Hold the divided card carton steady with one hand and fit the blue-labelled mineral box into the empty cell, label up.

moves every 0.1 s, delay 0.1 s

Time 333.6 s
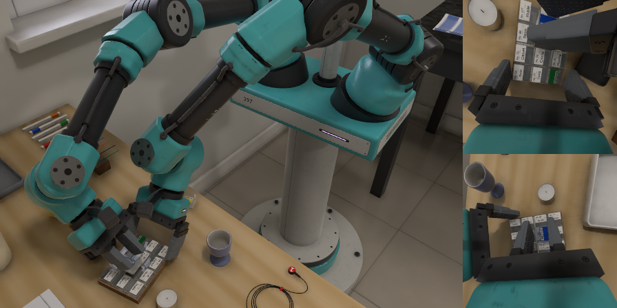C541 R451665362564572472454505411026 L456674376470581450411495545094

L500505500498500497500
L500504501499500496500
L500503501
hold
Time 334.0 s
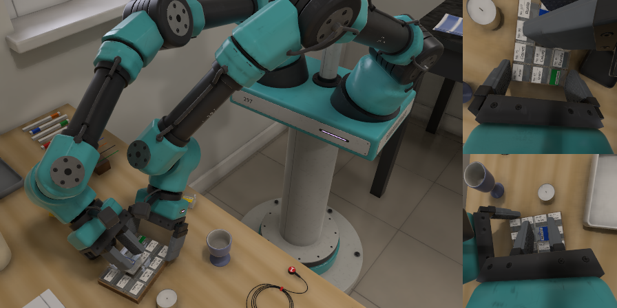C541 R451665362564572472454505411026 L456676376473581448411500545094

L500500499499500500500
L500500499499500500494
hold
hold
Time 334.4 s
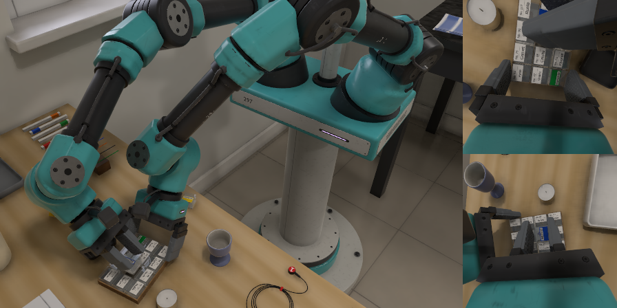C541 R451665362564572472454505411026 L456676376473581448411500545092

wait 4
R499502501
R498504502
R498505502
R499505501
